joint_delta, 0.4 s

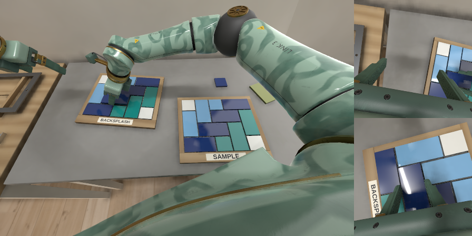R joints 96 10 -102 78 -110 58 -8, 561 68 36, 21 41 -89, 89 -46 -1, 49. L joints 108 41 -101 78 -106 71 -10, 660 239 144, 39 -20 -90, -46 -89 0, 110. Torso joints 293. Base. Head -23 59. Camera 147 -26 452, 47 -20 -86, -39 -92 0

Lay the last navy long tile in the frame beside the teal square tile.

R497499499498499497501496 L500500500500500500500501 B500500500
